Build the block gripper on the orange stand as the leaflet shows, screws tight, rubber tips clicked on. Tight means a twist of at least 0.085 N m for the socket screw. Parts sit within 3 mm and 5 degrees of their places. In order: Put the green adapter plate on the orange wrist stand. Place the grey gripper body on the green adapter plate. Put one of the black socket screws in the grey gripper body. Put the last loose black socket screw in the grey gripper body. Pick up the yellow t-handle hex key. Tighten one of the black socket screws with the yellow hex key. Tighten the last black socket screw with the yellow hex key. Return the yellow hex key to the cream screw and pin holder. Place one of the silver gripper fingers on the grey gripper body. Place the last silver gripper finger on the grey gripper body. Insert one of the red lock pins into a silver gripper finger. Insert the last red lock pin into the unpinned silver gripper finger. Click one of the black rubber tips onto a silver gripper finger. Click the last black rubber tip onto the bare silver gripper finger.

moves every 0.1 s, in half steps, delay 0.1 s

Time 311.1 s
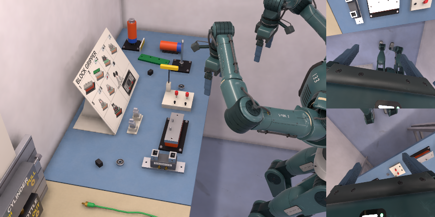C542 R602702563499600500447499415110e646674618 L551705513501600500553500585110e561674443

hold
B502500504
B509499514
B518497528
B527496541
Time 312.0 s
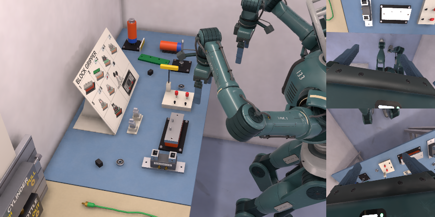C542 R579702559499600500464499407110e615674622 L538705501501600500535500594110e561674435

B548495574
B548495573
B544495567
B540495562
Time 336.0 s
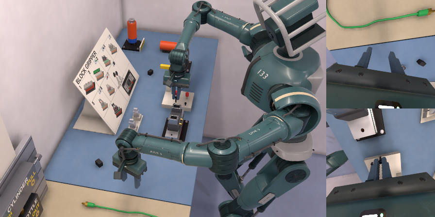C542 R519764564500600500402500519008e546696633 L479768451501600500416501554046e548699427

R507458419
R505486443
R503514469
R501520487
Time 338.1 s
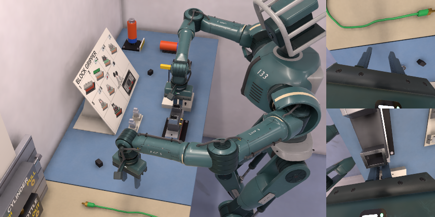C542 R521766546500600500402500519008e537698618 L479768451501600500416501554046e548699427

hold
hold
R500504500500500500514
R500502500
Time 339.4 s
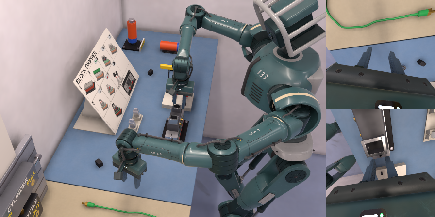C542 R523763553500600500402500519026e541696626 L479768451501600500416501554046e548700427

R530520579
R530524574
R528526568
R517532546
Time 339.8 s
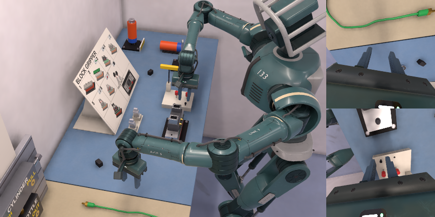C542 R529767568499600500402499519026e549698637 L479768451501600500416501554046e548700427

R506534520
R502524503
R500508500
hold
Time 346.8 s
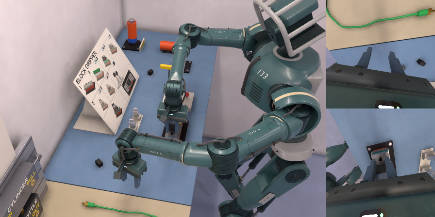C542 R514761512500600500402500521029e530697584 L479768451501600500416501554046e548699427

R504410524500542500500
R503426564500560500500
R500456595500562500500e514462590
R497484609500556500500
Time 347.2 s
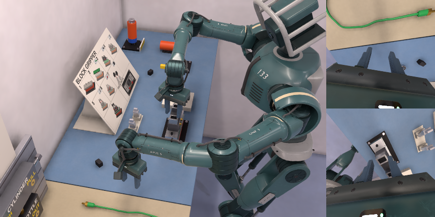C542 R515743520499600500415500552038e532687591 L479768451501600500416501554046e548699427

R496494617502554499500
R496492617502554499500
R496488617500554500500
R496488617500552500500
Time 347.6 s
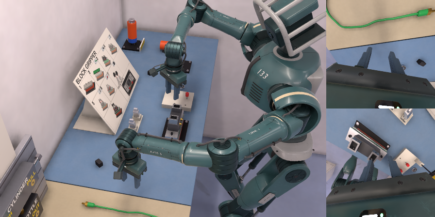C542 R514740545499600500443500582038e537684613 L479768451501600500416501554046e548699427

R494488618502552499500
R494486618502552499500
R494486618500552500500e564500578
R495488615500552500500
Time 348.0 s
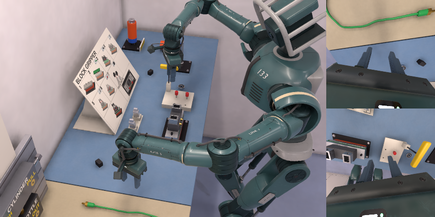C542 R513738571499600500479500598038e549684634 L479768451501600500416501554046e548699427

R495488613502552499500
R495492605502548499500
R496510576502534499500
R498528540500518500500
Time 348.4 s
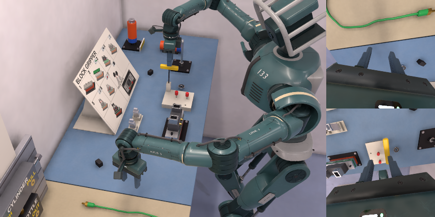C542 R512736594500600499517501599038e563686648 L479768451501600500416501554046e548699427

R497524514
hold
hold
hold
R500518500
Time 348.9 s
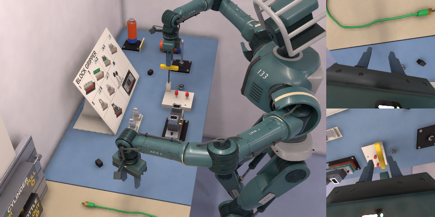C542 R512739597500600500521501598038e565689650 L479768451501600500416501554046e548699427

R500536500
R501552502
R498556501500498500485
R498550501e497510499
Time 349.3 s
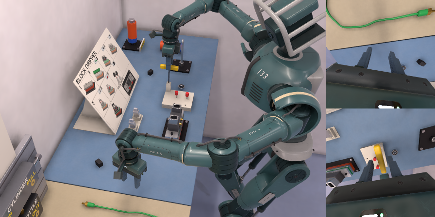C542 R512748598500600500521500598038e565692651 L479768451501600500416501554046e548699427

R500538500
R500520500
hold
hold
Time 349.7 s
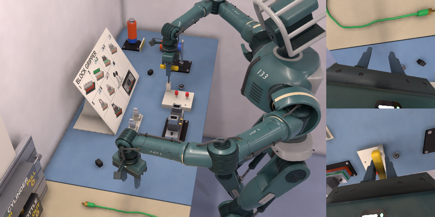C542 R511755598500600500520500598023e565693651 L479768451501600500416501554046e548699427

R500500500500500500477
hold
hold
hold
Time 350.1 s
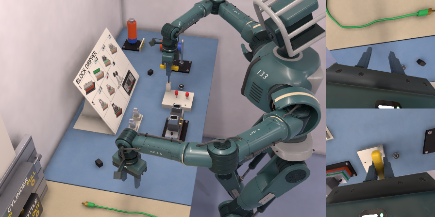C542 R511755598500600500520500598016e565693651 L479768451501600500416501554046e548699427

hold
hold
R500484500
R500468500
R500458500
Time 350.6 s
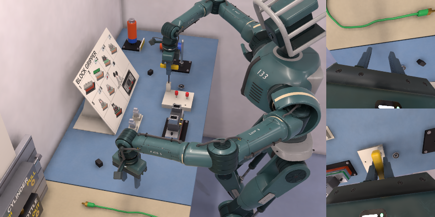C542 R511753598500600500520500598015e565693651 L479768451501600500416501554046e548699427

R502450499
R501434497500496500500
R500422490502486499500
R500420468500456500500
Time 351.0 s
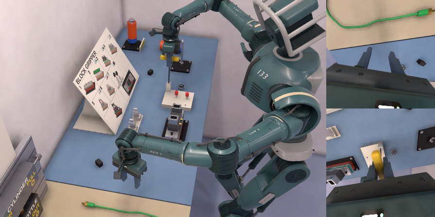C542 R512738597500600500516500599015e565688650 L479768451501600500416501554046e548699427

R501428441500424500500e471464469
R502452428500406500500e463468460
R502474426499398498500e459480458
R503484423499396498500
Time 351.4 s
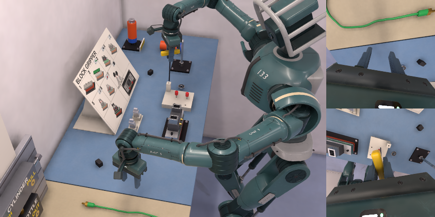C542 R512727585500600500461500592015e560683644 L479768451501600500416501554046e548699427

R503486423500394500500
R503486423500394500500
R503484423500396500500
R503484423499396498500e465490446
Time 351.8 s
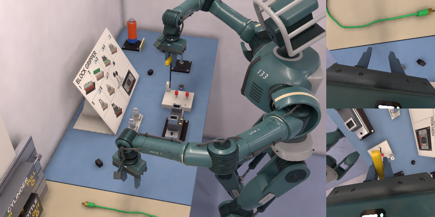C542 R513724568500600501407500536015e550681634 L479768451501600500416501554046e548699427

R503484423499394498500
R502482426498396501500
R502484426498396501500
R503484423500394500500
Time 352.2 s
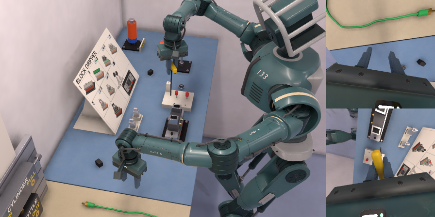C542 R513720551500600500409500458015e542680621 L479768451501600500416501554046e548699427

R503484423500394500500e474496431
R503484423500394500500e478496430
R503486423499394498500e487488431
R503486423499396498500e493482430
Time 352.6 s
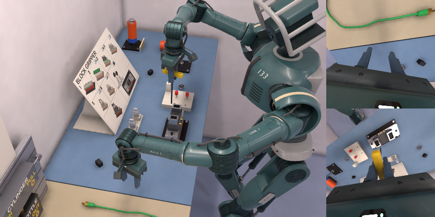C542 R514717534500600500466500406015e536679606 L479768451501600500416501554046e548699427

R503484423498394501500e494486429
R503488427498394501500e495498433
R502496436500394500500
R500516451500396500500
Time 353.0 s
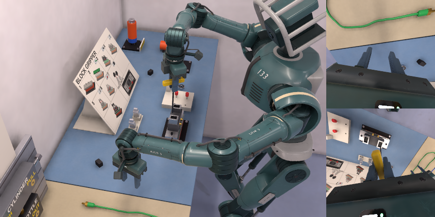C542 R515714516500600500553500415015e534677587 L479768451501600500416501554046e548699427

R500534466498402501500
R500544486498430501500
R501544497500458500500
R500528500500480500500
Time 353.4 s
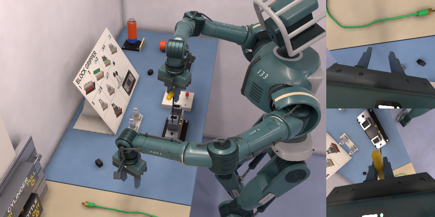C542 R515721512500600500588500452015e533682583 L479768451501600500416501554046e548699427

R500510500
hold
hold
R500520500500512500500
R500542500500522500500
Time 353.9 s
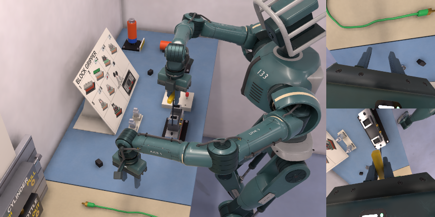C542 R515724512500600499590500457015e532684584 L479768451501600500416501554046e548699427

R500546500500522500500
R500536500500518500500
R500526500500514500500
R500518500500520500500
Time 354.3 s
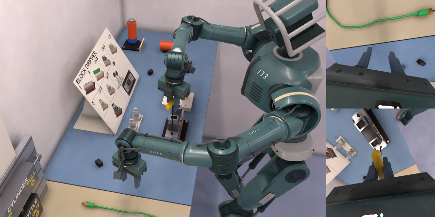C542 R515733512500600500583500444015e532689585 L479768451501600500416501554046e548699427

R500510500500554500500
R500504500500592500500
R500502500500610500500
R500502500500610500500e503486501
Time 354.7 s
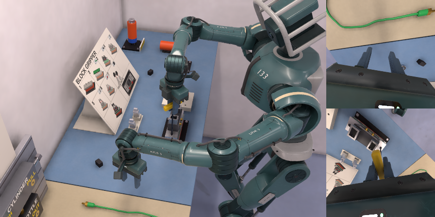C542 R515735512500600499554500416015e531689585 L479768451501600500416501554046e548699427

R500504500500612500500
R500504500502612499500
R500504500502610499500
R500504500500612500500
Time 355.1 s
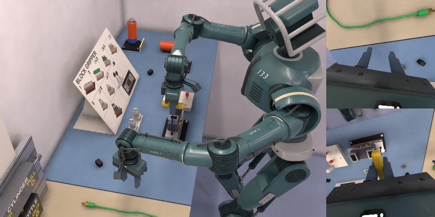C542 R515735512500600500473500404015e532686585 L479768451501600500416501554046e548699427

R500504500500612500500
R500504500500612500500e504482499
R500504500500612500500
R500504500501612502500
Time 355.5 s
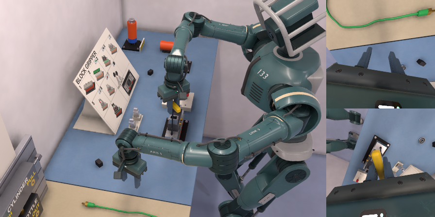C542 R515735512500600500410500456015e533683585 L479768451501600500416501554046e548699427

R499504498502612499500
R499504498500614500500
R500504500501614502500
R500504500501612502500
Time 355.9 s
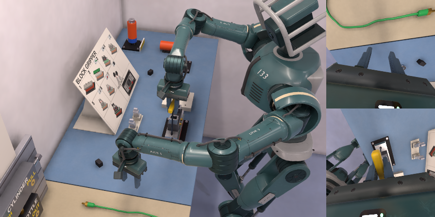C542 R514735512500600500408500539015e534680584 L479768451501600500416501554046e548699427

R500504500500612500500
R500504500500610500500e508478497
R500504500500610500500
R500504500501612502500
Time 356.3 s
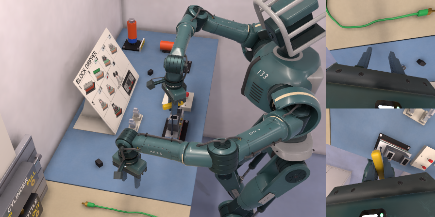C542 R514735512500600500468501595015e535676584 L479768451501600500416501554046e548699427

R500504500501612502500
R498504501500612500500
R498504501500612500500
R500504500501612502500
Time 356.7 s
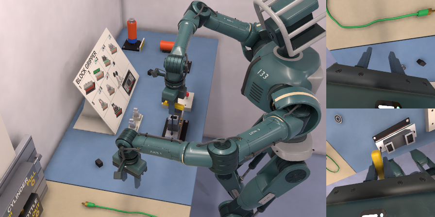C542 R515735512500600499550501587015e537672583 L479768451501600500416501554046e548699427

R500502500503612501500
R500502500503596501500
R500494500500514500500
R500486500500428500500
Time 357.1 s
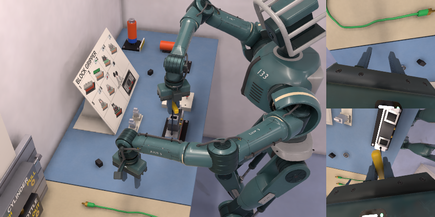C542 R515735511500600499597500525015e539667581 L479768451501600500416501554046e548699427

R498486501500388500500e492514506
R498494501500384500500
R502500499500382500500
R501502497500382500500
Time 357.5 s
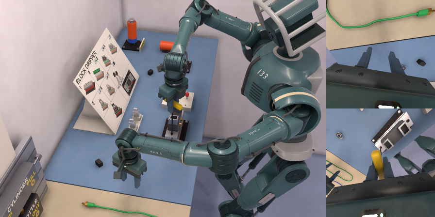C542 R514733512500600500559500581015e538670583 L479768451501600500416501554046e548699427

R500500500500380500500
R500500500500382500500
R500500500500384500500
R500502500500380500500
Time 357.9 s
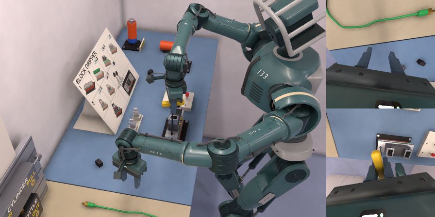C542 R514733511500600500475500597015e535675584 L479768451501600500416501554046e548699427

R500500500499380498500
R500500500499382498500
R500500500500382500500
R502500499500382500500e497510499
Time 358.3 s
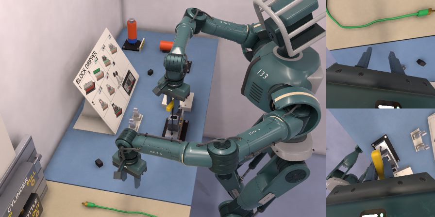C542 R514733511500600500408500540015e534680584 L479768451501600500416501554046e548699427

R502500499500382500500
R500500500500382500500
R499502503500380500500
R500500500499382498500
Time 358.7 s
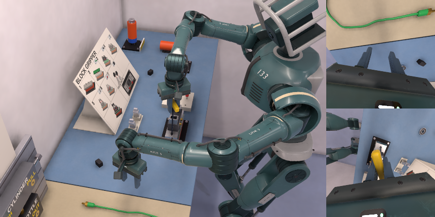C542 R515734511500600500411500454015e533683584 L479768451501600500416501554046e548699427

R500500500500382500500
R500500500500380500500
R500502500500382500500
R500502500500380500500
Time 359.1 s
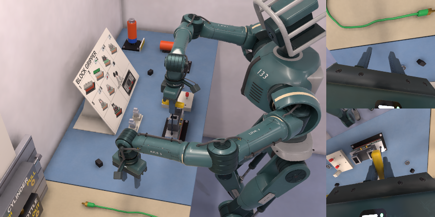C542 R515734512500600500480500402015e532687585 L479768451501600500416501554046e548699427

R500508500500380500500
R500512500500390500500
R500510500500430500500
hold
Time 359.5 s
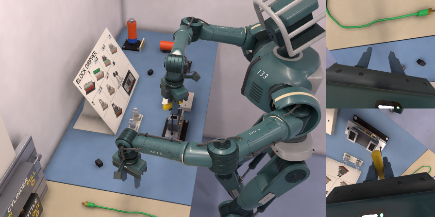C542 R515735512500600499562500422015e531690585 L479768451501600500416501554046e548699427

hold
hold
R500506500502550499500
R502502499500600500500e503484501
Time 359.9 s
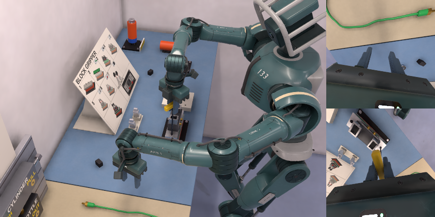C542 R515735512500600499570500429015e531690585 L479768451501600500416501554046e548699427

R503504501500620500500
R501506502500620500500
R500506500502620499500
R500508500502620499500
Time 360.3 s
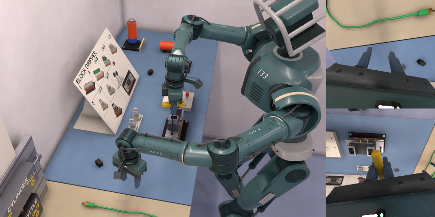C542 R515735512499600499497499400015e532687585 L479768451501600500416501554046e548699427

R500508500500620500500
R500508500500622500500
R500508500500622500500
R499508498500622500500
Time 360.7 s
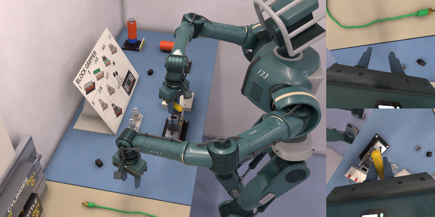C542 R515735512499600500420499439015e532685585 L479768451501600500416501554046e548699427

R499508498500620500500e504484499
R500508500500620500500e506482501
R500508500500620500500e506484501
R498508501500620500500e504486499
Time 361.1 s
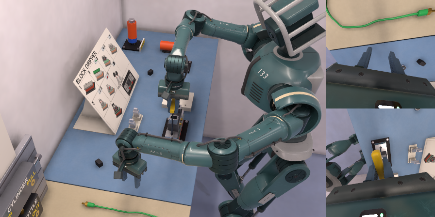C542 R515735511500600500406500535015e534680584 L479768451501600500416501554046e548699427

R498508501500620500500e504484499
R498508501500620500500e506482498
R498508501500620500500
R500508500501620502500
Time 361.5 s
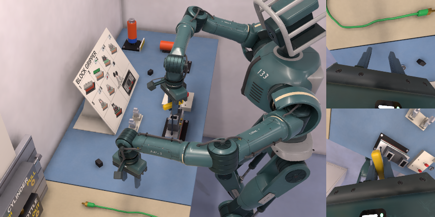C542 R515735512500600499459501591015e535678584 L479768451501600500416501554046e548699427

R500508500501622502500
R498508501500622500500
R498508501500620500500
R498508501502620499500
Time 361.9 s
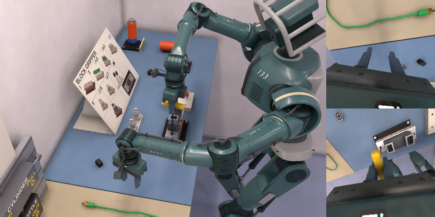C542 R515735512500600499546501589015e536673584 L479768451501600500416501554046e548699427

R500508500502618499500
R501506502503604501500
R501498502501520502500
R498492501500432500500
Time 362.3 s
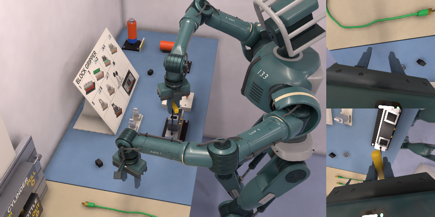C542 R515735512500600499597500525015e539668582 L479768451501600500416501554046e548699427

R498490501502392499500
R500496500500384500500
R499500498500380500500e491520504
R499500498500382500500
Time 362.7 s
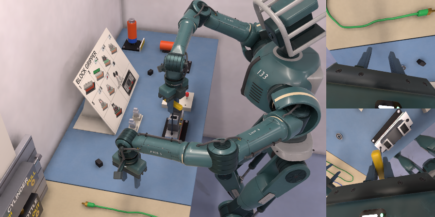C542 R515733512500600500560500580015e537672584 L479768451501600500416501554046e548699427

R501500497500384500500
R500500500500382500500
R500500500500380500500
R500500500499380498500
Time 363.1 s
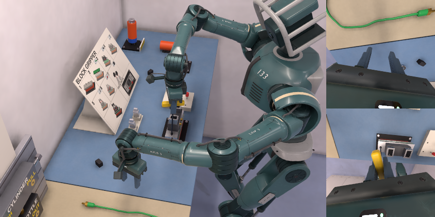C542 R514734512500600500476500597015e535677584 L479768451501600500416501554046e548699427

R500502500500382500500
R500502500500382500500
R503500501500382500500
R502500499499380498500e498510504
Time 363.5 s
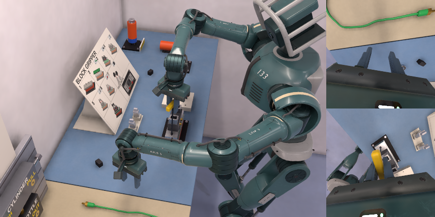C542 R514734512500600500409500542015e533681584 L479768451501600500416501554046e548699427

R500500500500382500500
R500500500500382500500
R502500499500382500500
R501500502500382500500
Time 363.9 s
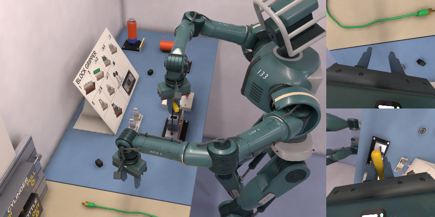C542 R515734512500600500411500455015e533684584 L479768451501600500416501554046e548699427

R501500502500380500500
R500500500500380500500
R500500500500382500500
R500502500502382499500
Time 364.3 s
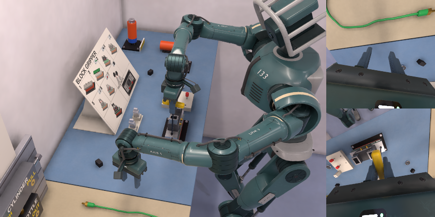C542 R515734512499600499489499401015e532688585 L479768451501600500416501554046e548699427

R500508500502380499500
R500514500500390500500
R501510502500432500500
R500510500500476500500
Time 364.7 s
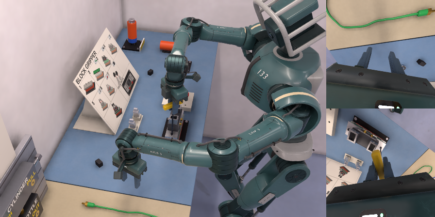C542 R515735512500600500561500421015e531690585 L479768451501600500416501554046e548699427

hold
hold
R500488500500494500500
R500468500499488498500
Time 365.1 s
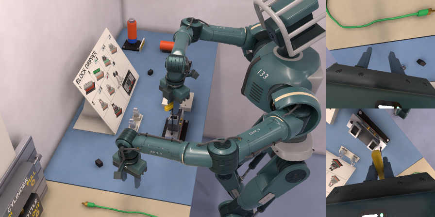C542 R515735512499600500569500428015e531690585 L479768451501600500416501554046e548699427

R500458500499478498500
R500460500500468500500
R500462500501466502500
R500468500500468500500
